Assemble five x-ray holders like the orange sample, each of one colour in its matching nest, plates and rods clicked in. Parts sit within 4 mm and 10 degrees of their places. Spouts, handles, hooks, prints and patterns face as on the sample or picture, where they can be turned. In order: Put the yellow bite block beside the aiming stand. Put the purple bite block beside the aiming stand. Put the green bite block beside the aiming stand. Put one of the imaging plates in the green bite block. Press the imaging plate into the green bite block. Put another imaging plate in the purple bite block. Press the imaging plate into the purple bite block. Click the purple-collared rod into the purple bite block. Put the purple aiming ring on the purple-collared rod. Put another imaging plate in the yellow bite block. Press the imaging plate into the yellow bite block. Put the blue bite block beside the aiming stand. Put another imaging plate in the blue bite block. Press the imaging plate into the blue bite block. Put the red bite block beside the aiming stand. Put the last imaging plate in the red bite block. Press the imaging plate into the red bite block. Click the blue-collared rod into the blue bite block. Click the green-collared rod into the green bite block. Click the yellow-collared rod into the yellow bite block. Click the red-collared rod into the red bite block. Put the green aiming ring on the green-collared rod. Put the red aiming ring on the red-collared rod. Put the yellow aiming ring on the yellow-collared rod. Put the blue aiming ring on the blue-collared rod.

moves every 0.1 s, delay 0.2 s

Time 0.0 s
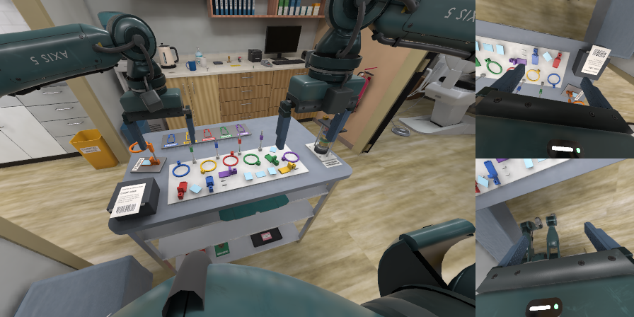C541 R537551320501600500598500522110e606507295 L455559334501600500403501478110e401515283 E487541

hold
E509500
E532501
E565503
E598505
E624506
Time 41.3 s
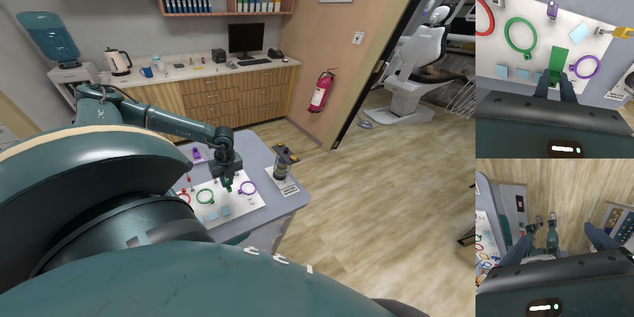C544 R596550244500600499569500427110e610506172 L489622346501600501593499535020e419541338 E546544

L478475518500536500500
L474482522500537500500
L472491525500538501500
L470498526500538501500e488501488
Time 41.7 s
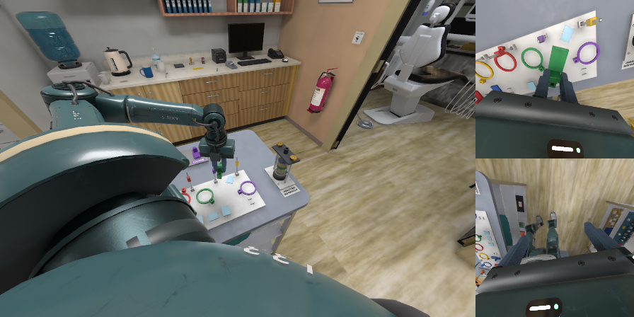C544 R596550244500600499569500427110e610506172 L482608352501600501599499484020e411539332 E546544

L470504525500536500500e489502489
L470507526500537500500e491501491
L471510526500537500500e495499494
Re501500500 L471513524500537500500e496500495
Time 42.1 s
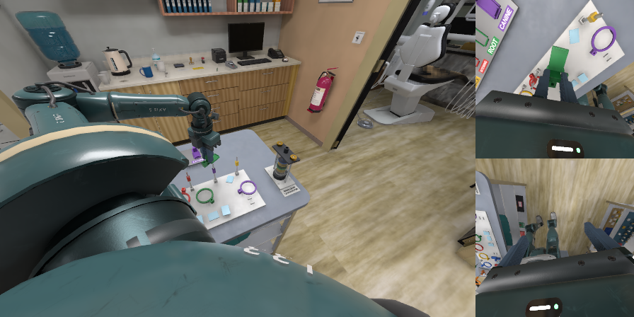C544 R596549244500600499569500427110e610506172 L469606363500600500576500435020e405538326 E546544

L471514524501537500500e498500497
L472513525501537500500e500499499
L471514525500537500500e502500501
L471514524500538500500e503501503
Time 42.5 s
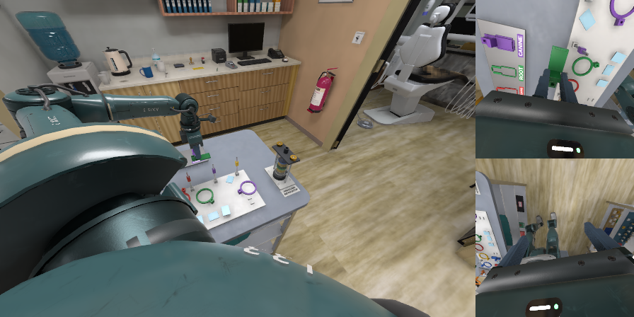C544 R596549244500600499569500427110e610506172 L457611373500600500532500405020e404538324 E546544

L472513524500537500500e504501504
L472513524501537500500e506501506
L472514524501537500500e507501507
L471514524500537500500e509501509
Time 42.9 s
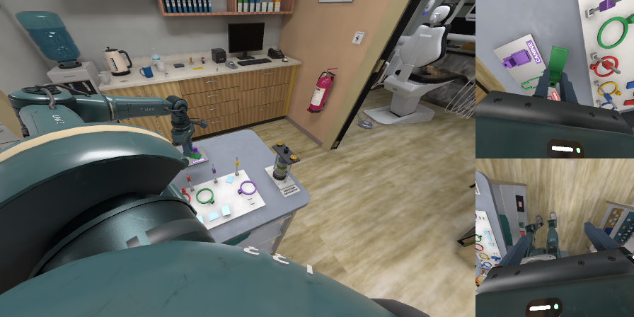C544 R596549244500600499569500427110e610506172 L444617384500600500478500402020e405538325 E546544

L471515524500537500500e512502512
L472517524501537500500e514504514
L471520524501533500500
L471523524500526500500
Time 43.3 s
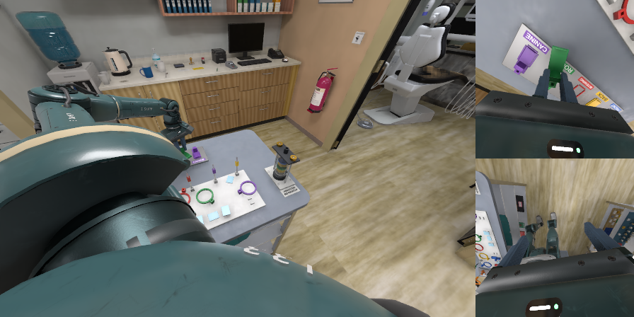C544 R596549244500600499569500427110e610506172 L432623394501600500431500428020e409539330 E546544

L479522518500516501500
L488519510501508501500
L495510504
L498503501
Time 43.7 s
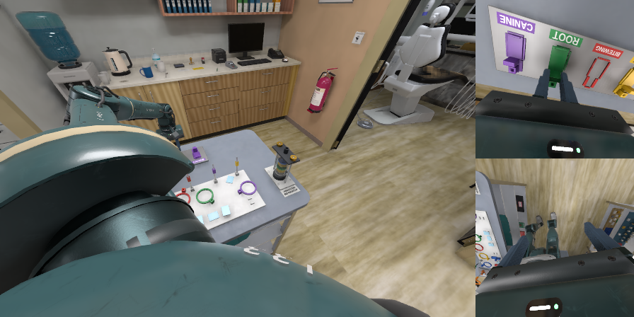C544 R596549244500600499569500427110e611506172 L421633403501600500409501458020e418542337 E546544

hold
hold
L500502498504500497500
L499503496507500495500
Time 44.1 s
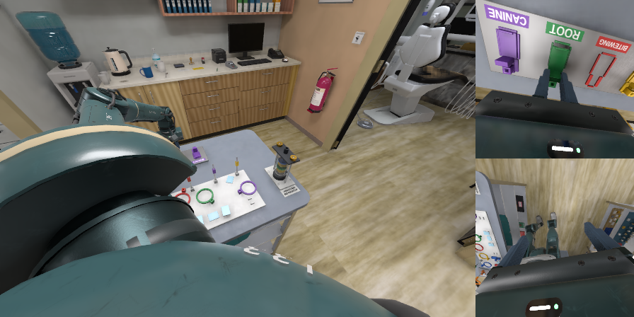C544 R596549244500600499569500427110e610506172 L420635404500600501408501460020e420544339 E546544

L499503496506500496500
L500503498503500497500
L500502499
L499501498
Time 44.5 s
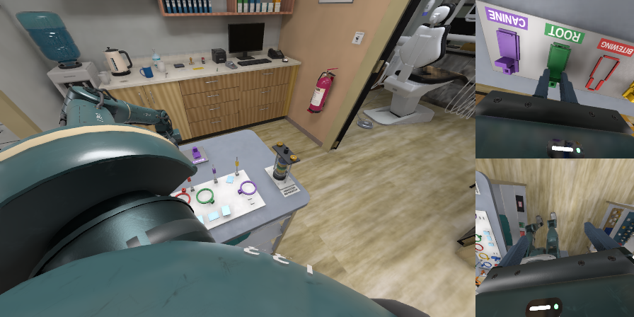C544 R596549244500600499569500427110e611506172 L420637403505600508408508461020e416542336 E546544

L500501499499500501500
L500503500496500502500
L501505501494500504500
L501506501494500504500
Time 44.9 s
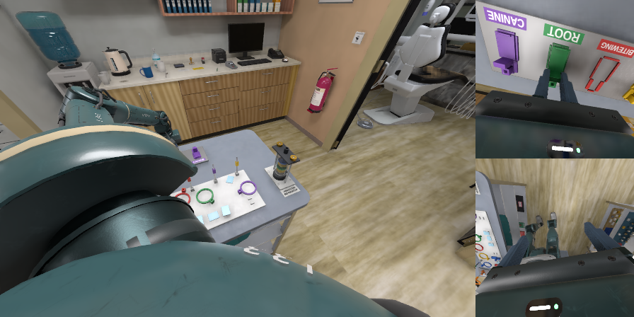C544 R596549244500600499569500427110e611506172 L420637403505600508408508461020e415542335 E546544

L500503501496500503500
L500501500
L500501500
hold
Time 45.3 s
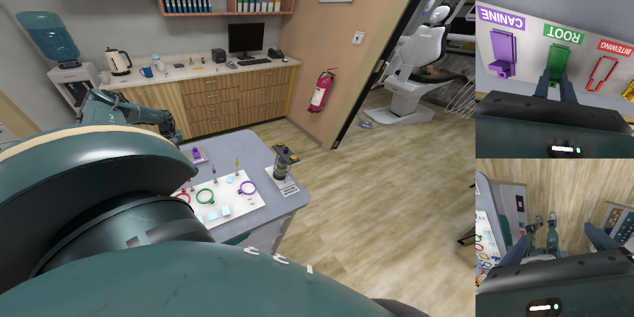C544 R596549244500600499569500427110e610506172 L420639403501600500408501460020e421545339 E546544

L500501500500500500511
hold
hold
hold
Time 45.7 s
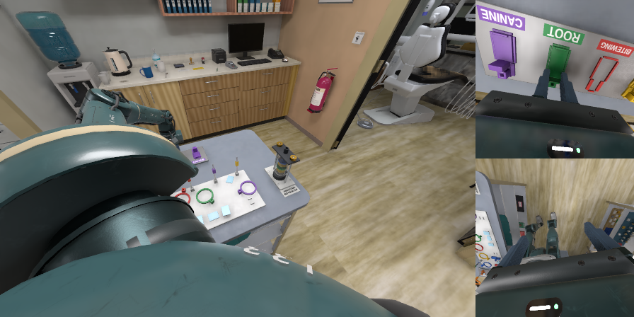C544 R596549244500600499569500427110e610506172 L420639403501600501408501460025e421545339 E546544

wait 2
L500489500500500500509
L501475499500499500500
L505461494500495499500
L510454487500491499500
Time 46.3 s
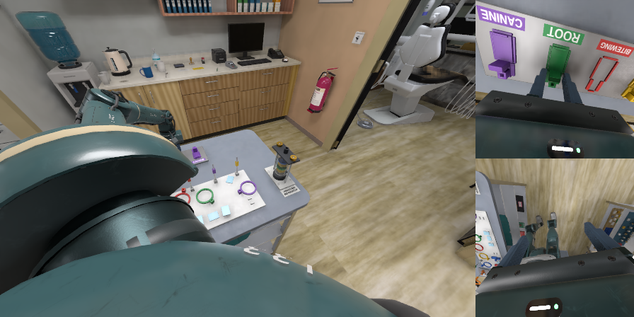C544 R596549244500600499569500427110e610506172 L420638403501600500408501460032e420544339 E546544

L517455476500485500500
Re500500501 L524463467500479501500e470497468
L530472459499476500500
L533481455499476499500
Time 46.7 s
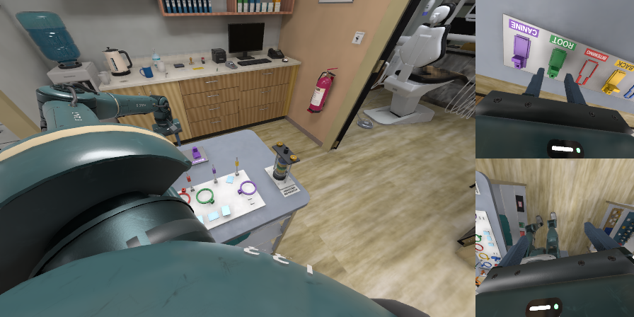C544 R596549244500600499569500427110e611506172 L424620398501600501414502449040e408539329 E546544

L533488452499476500500
L535493451499476500500e487498481
L535496450499476500500e491500485
L535497450499476499500e494500489
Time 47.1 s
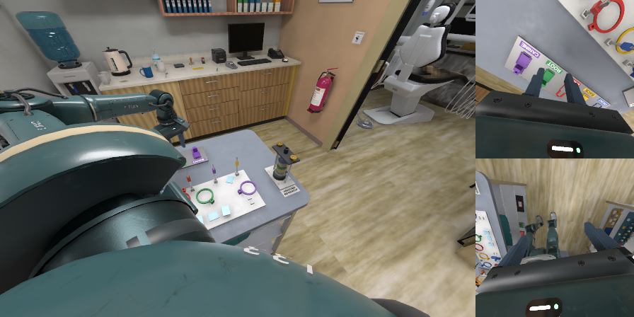C544 R596549244500600499569500427110e611506172 L437610380500600502437501422040e399538317 E546544

L535497450498476499500e496499493
L535498450498477500500e499500498
L535501450499476500500e502500503
L534506451499476500500e505500510
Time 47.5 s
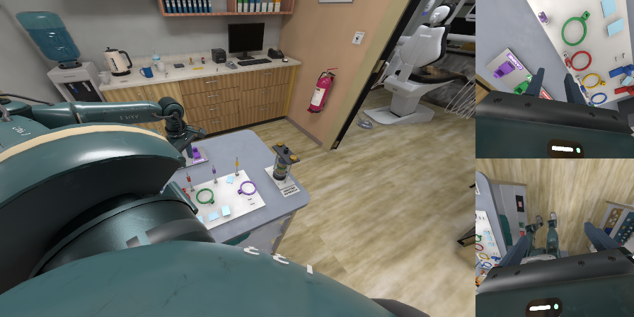C544 R596550244500600499569500427110e611506172 L452608359500600501468501405040e395538312 E546544

L533513453499476500500e509500518
L531522456499476500500e514502525
L526533462499476499500
L520542469499476499500
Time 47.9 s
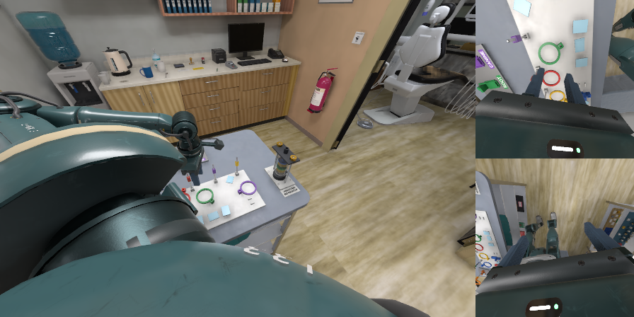C544 R596549244500600499569500427110e611506172 L466611338499600501502501400040e398538316 E546544

L513546479499481500500
L508546488499486500500
L503537494500492500500
L500525498
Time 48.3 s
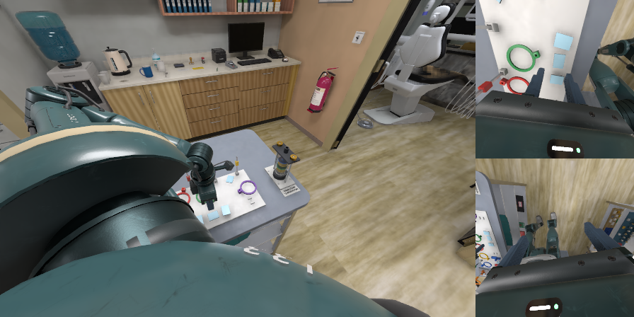C544 R596549244500600499569500427110e610506172 L475627325500600500534500406040e408539329 E546544

L500512499e508501507
L500504500e504499503
Le501499501
hold
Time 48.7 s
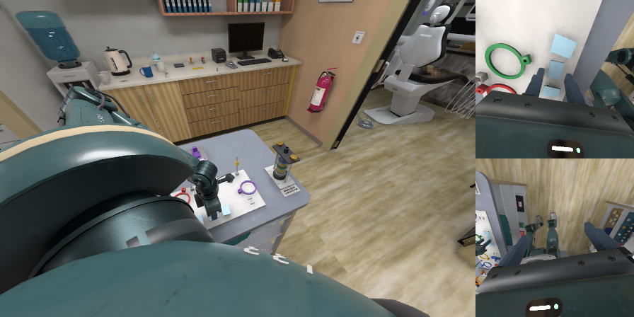C544 R596549244500600499569500427110e611506172 L476639324500600500540500408040e415543335 E546544

hold
L500503500
L501507499501500500500
L501510499
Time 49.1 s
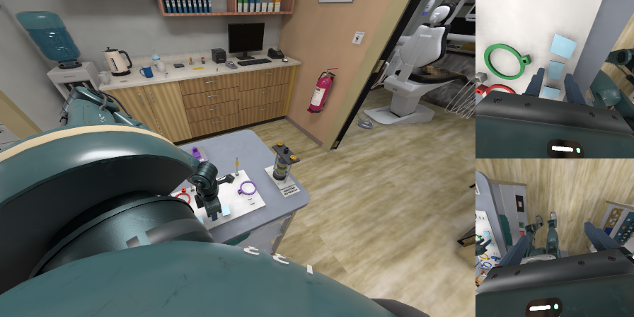C544 R596550244500600499569500427110e611506172 L476640324500600500540500408040e416543336 E546544

L501510499
L500508499
L500505500
L500503500
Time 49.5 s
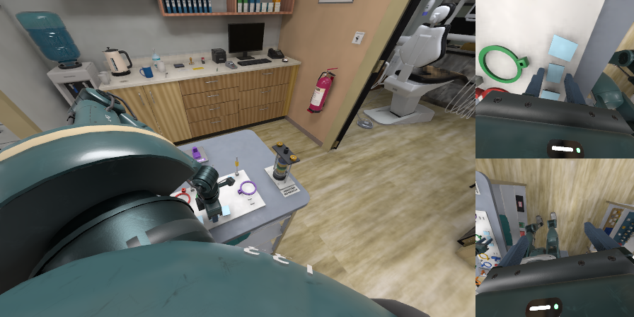C544 R596549244500600499569500427110e611506172 L477644323500600501540501408040e419545338 E546544

L500501500
hold
L500500500500500500486
L500500500
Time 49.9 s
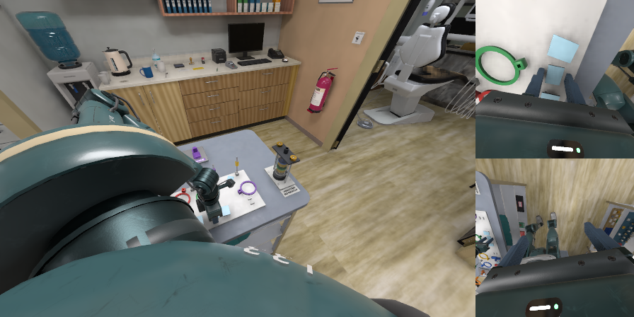C544 R596549244500600499569500427110e611506172 L477645323500600501540501408040e419545338 E546544

hold
hold
hold
L500500500500500500496
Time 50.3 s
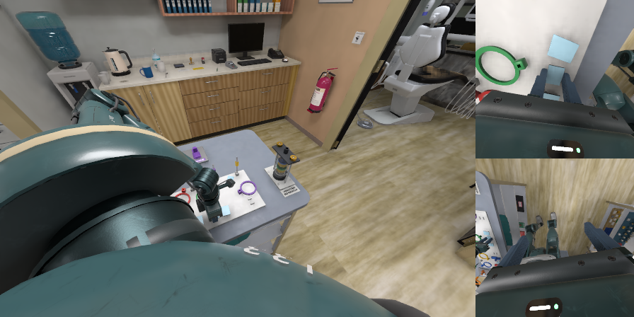C544 R596549244500600499569500427110e611506172 L477645323500600501540501408029e419545338 E546544

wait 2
L500491500
L499479501500499500500
L497464505500493500500
L494454510500487500500
L488450518500481500500
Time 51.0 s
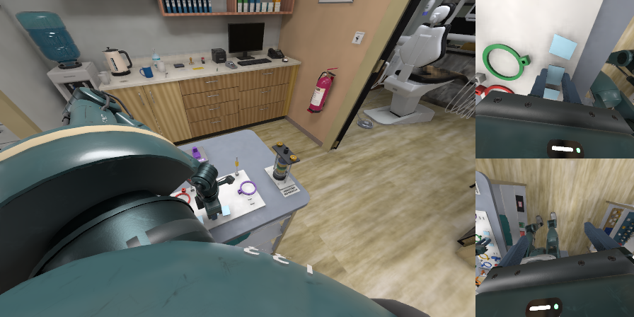C544 R596549244500600499569500427110e611506172 L476639324500600501542501409029e416543336 E546544

L481454527500477500500
L474463536500474500500
L469473543500474501500e480499470
L466484548499474501500e486502478
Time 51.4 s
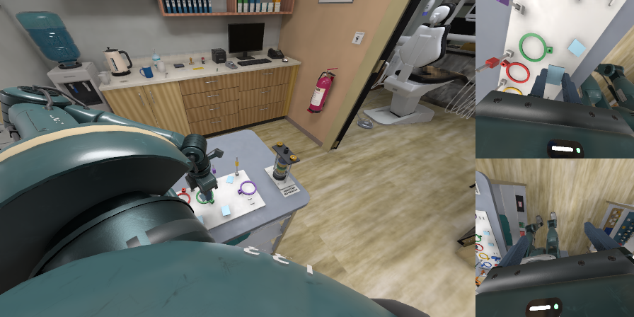C544 R596549244500600499569500427110e611506172 L470618333500600501566501425029e403537323 E546544

L465493549500474500500e493502487
L464498550500474501500e496501494
L464501550500474501500e501502502
L464503550501474501500e504501507
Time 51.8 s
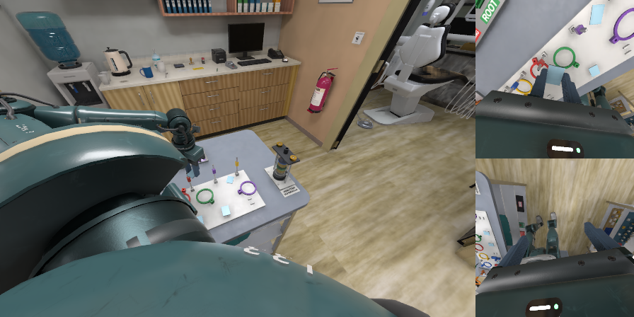C544 R596550244500600499569500427110e611506172 L455612352500600500590500456029e396537312 E546544

L464505550501474501500e505501510
L464508549501474501500e509502516
L465512548501475500500e512502520
L466521545501475500500e518503524
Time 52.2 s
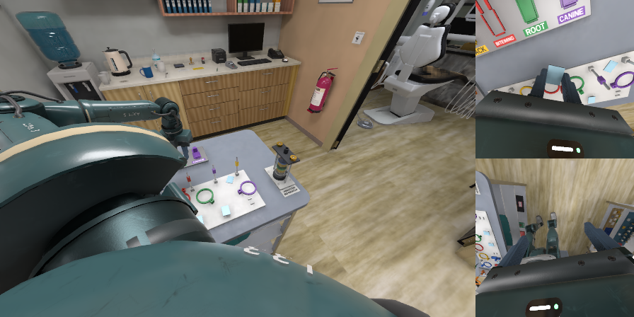C544 R596549244500600499569500427110e611506172 L438614376500600499600500498029e399538317 E546544

L469529542500475501500e523504528
L477537531500479501500
L484542522501485501500
L490537511501492501500
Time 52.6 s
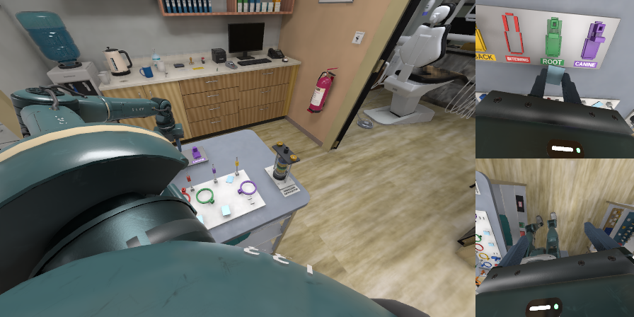C544 R596549244500600499569500427110e611506172 L426623392501600499595500530029e405539325 E546544

L496526504501497501500
L499514500
hold
hold
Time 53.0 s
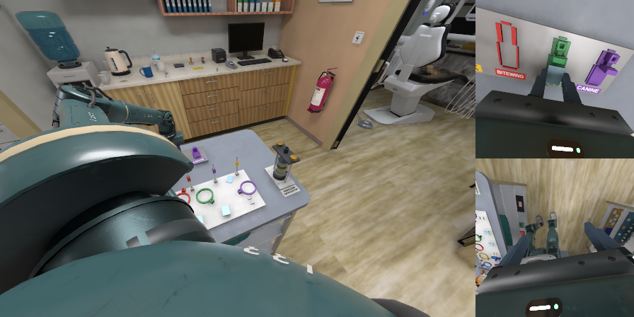C544 R596549244500600499569500427110e610506172 L423636396500600500592500540029e413541334 E546544

hold
L499503503
L498506506501500499500
L498507505
L499505503
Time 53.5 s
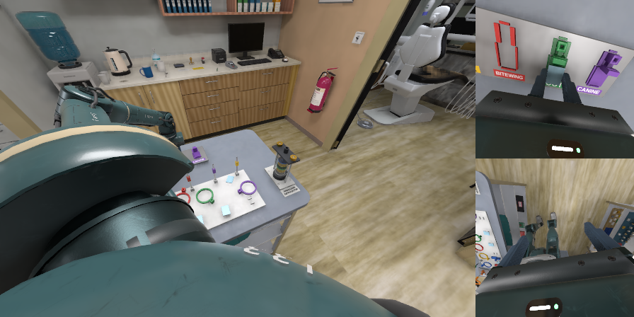C544 R596549244500600499569500427110e611506172 L423637397500600500592500540029e415541335 E546544

L499504502
L499504501
L500504500
L500503499
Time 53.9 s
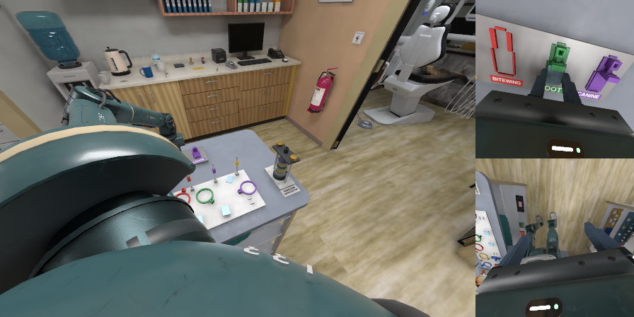C544 R596549244500600499569500427110e610506172 L422640398501600501592499540029e417543336 E546544

hold
hold
L500501500500500500510
L500501500500500500506
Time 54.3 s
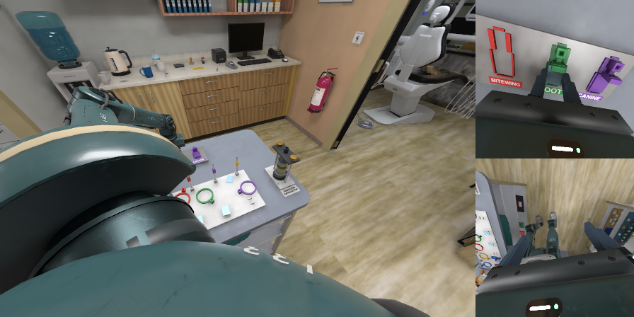C544 R596549244500600499569500427110e610506172 L422641398501600501592499540029e417543337 E546544

hold
hold
L501498500
L501495499
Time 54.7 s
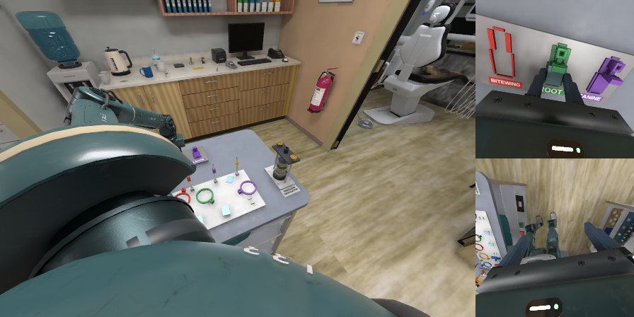C544 R596549244500600499569500427110e610506172 L422641398501600501592499540035e417543337 E546544

L501495499
L500497500
hold
hold
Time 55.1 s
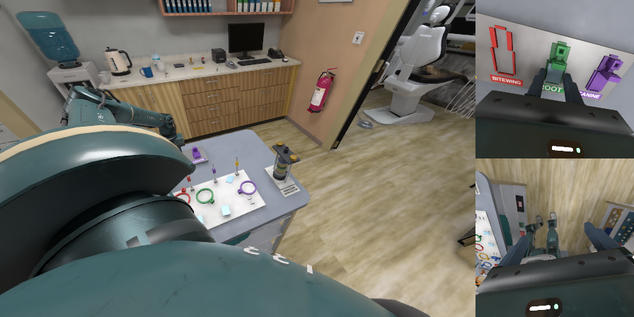C544 R596549244500600499569500427110e611506172 L422639398501600501592499540035e416542336 E546544

L500499500500500500483
hold
L500500500
hold
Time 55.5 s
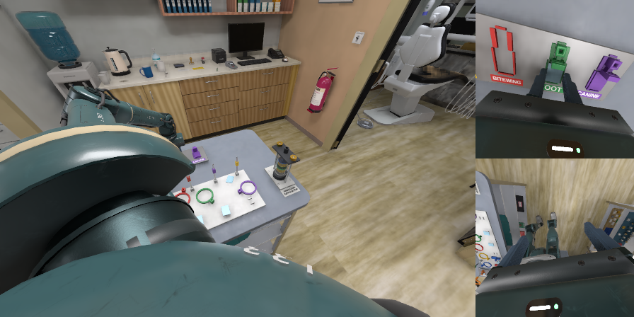C544 R596549244500600499569500427110e610506172 L422639398501600501592499540028e416542336 E546544

L500501500
L500504499
L499508499
L499510499499500501500
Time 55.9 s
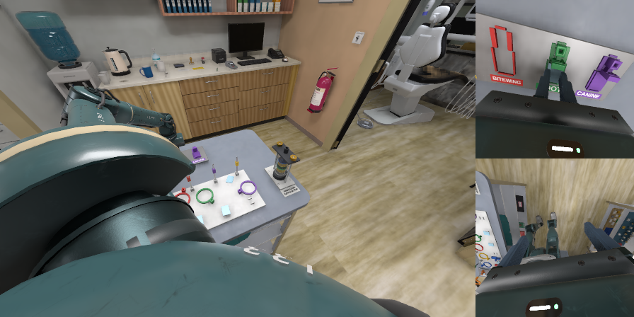C544 R596549244500600499569500427110e610506172 L422639398501600501592499540018e416542336 E546544

L499511498
L499515497498501501500
L499517496
L499518496
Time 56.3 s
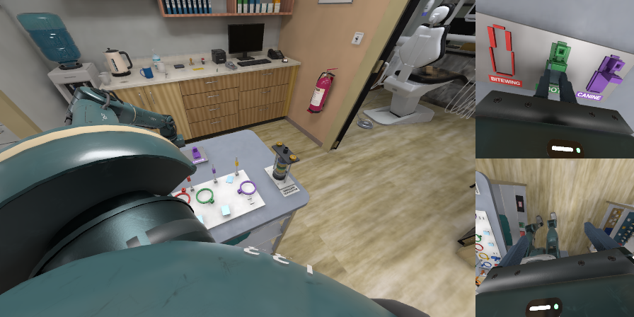C543 R596549244500600500569500427110e610506173 L422641399500600501591499540018e417543338 E546544

hold
hold
L499508498498501500500
L499498500499500500522
L500487500
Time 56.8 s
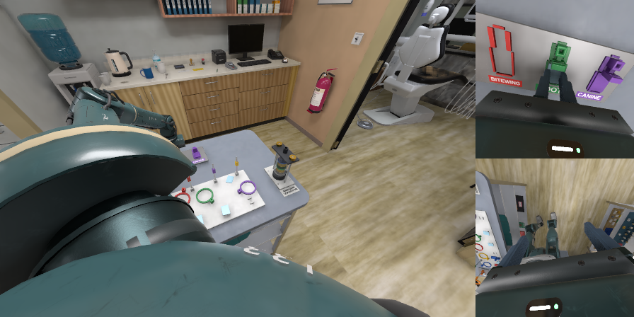C543 R596550244500600500569500427110e610506173 L422641399500600501592499540018e417543339 E546544

L502473499
L506457494500501499500
L512448489
L520451480500502500500
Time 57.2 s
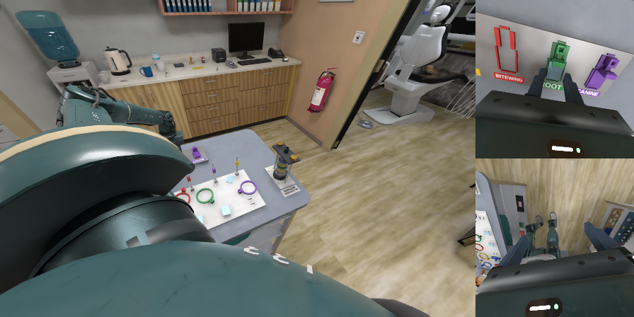C544 R596549244500600499569500427110e611506172 L423635398500600500592500540040e414541334 E546544

L528457471
L535469463499502500500
L540480457499502500500e486499482
L542492455499503500500e491501488
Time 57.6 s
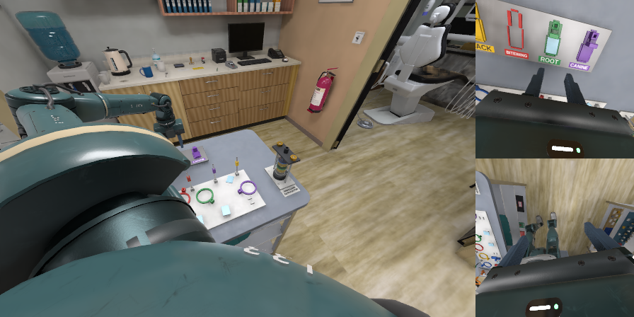C544 R596549244500600499569500427110e611506172 L430614389500600501592499538040e403537323 E546544

L544499454e495500492
L544503453499502499500e499499498
L543505453499502500500e501500503
L543506453499503500500e506501509
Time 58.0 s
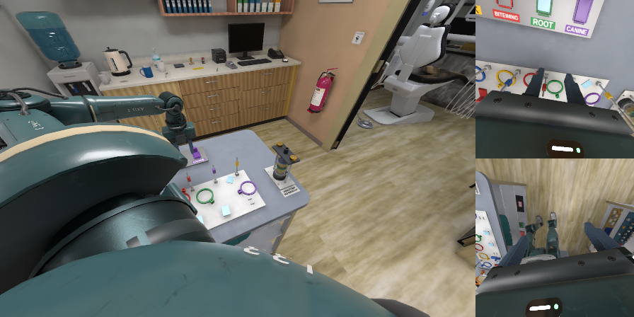C544 R596549244500600499569500427110e611506172 L448610371500600501594500535040e399537317 E546544

L543507454
L543511454499502499500
L541515455499502500500
L538522458499502500500
